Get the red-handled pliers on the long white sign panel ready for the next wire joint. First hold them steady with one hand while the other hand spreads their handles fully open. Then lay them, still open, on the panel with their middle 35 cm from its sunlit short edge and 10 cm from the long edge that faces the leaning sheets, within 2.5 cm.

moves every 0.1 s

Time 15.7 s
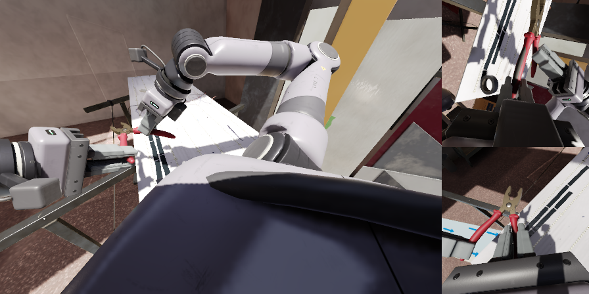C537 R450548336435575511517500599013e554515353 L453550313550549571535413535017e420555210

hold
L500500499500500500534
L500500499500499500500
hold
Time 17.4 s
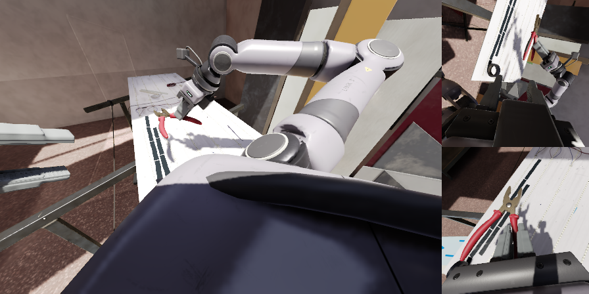C537 R468549363439575526540501591013e572513338 L441534296550549572535413535051e413549198

R531507546500515500500e514501484 L495491494
R531509545500515500500e512511491
R531510544500514501500e510512493 L500500500
R531512544500514501500e507506493
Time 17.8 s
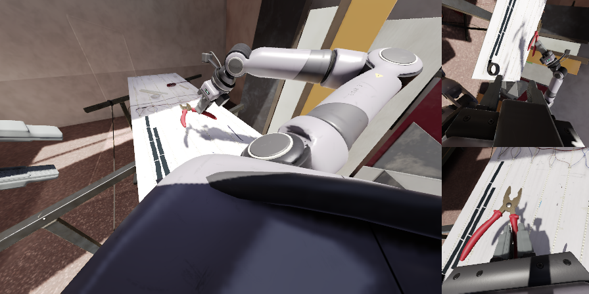C537 R481554382445574538559502581013e577516333 L441532295550549571535413535051e413548197

R530515543501515500500
R529518542500515500500
R528523540500515500500
R527526537500514501500
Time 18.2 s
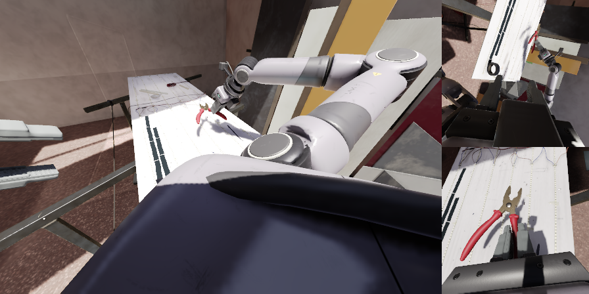C537 R492561398454575548573501568013e578516332 L441532295550549571535413535051e413548197

R521528530500511501500
R515527522500508500500
R509524513500505500500
R505518506
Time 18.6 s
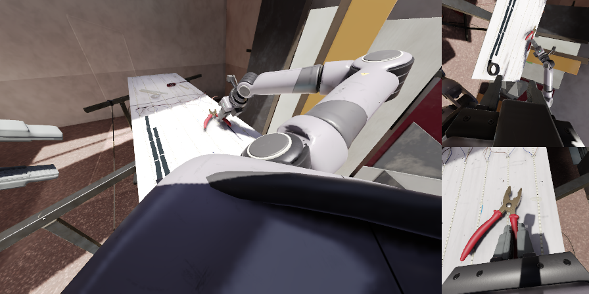C537 R499574408460574553581502558013e577517334 L441532295550549571535413535051e413548197

R502512502e497497502
R500507500
R499504499
hold
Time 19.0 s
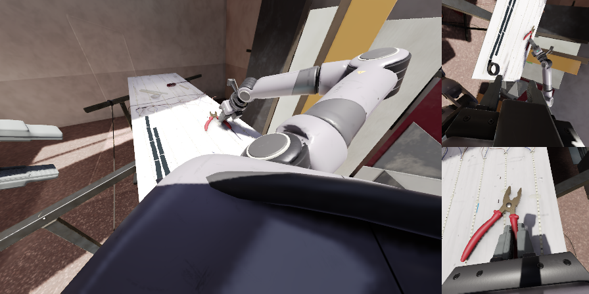C537 R499576409460574554581502558013e576516335 L441532295550549571535413535051e413548197

hold
R500502499500499499527
hold
R500502500500500500500
hold
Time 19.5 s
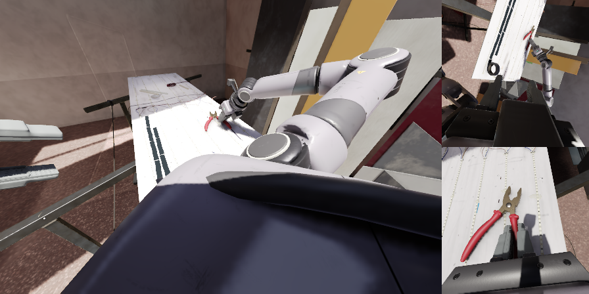C537 R499576409460574554581502558016e576516335 L441532295550549571535413535051e413548197

hold
hold
R500499499
R501494498
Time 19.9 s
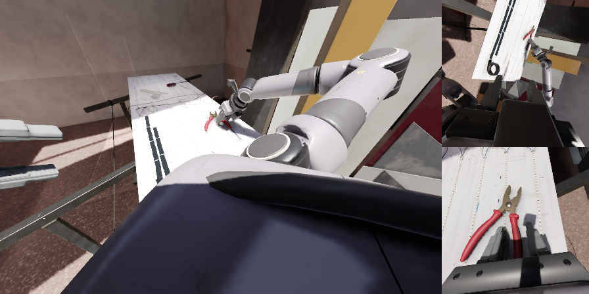C537 R499576409460574554581502558040e576516335 L441532295550549571535413535051e413548197

R502486497500500500540
R505476494500500500540
R508468490500500500523
R511462485e512496479
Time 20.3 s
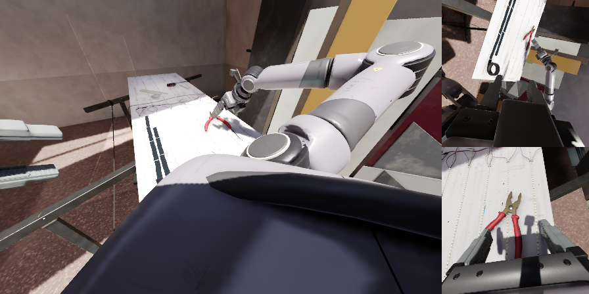C537 R502567406460574554581502558094e578514330 L441532295550549571535413535051e413548197

R512461482e516510480
R513465482e516521485
R512471484e513524490
R509480488e508518494
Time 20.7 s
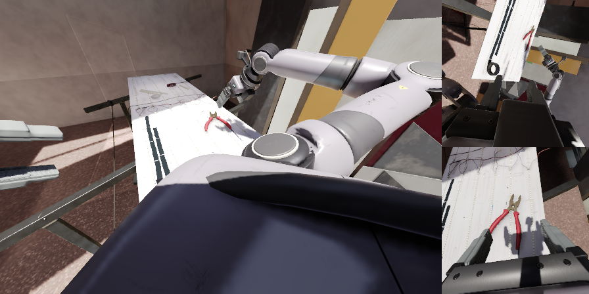C537 R507551398460574554581502558094e584520323 L441532295550549571535413535051e413548197

R506487492e504512497
R503494496e502506499
hold
hold
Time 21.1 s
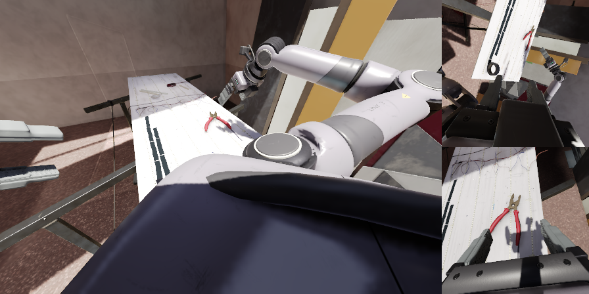C537 R509549397460574554581502558094e586524322 L441533295550549571535413535051e413548197

hold
hold
hold
hold
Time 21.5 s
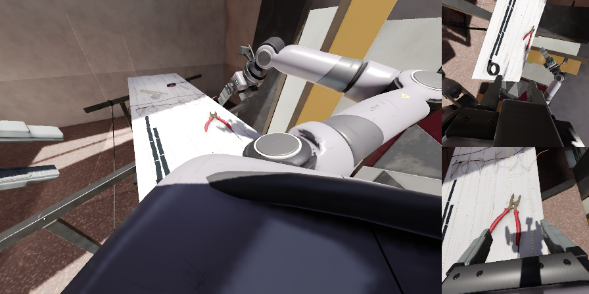C537 R509549397460574554581502558094e586524322 L441533295550549571535413535051e413548197

hold
hold
hold
hold
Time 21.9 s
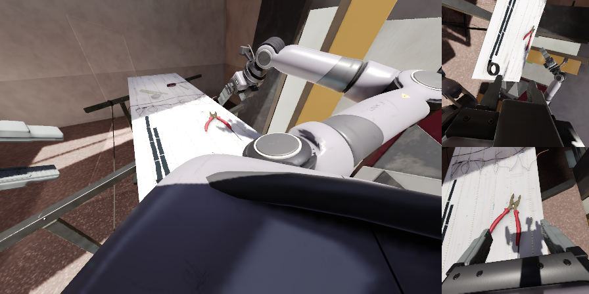C537 R509549397460574554581502558094e586524322 L441533295550549571535413535051e413548197

done
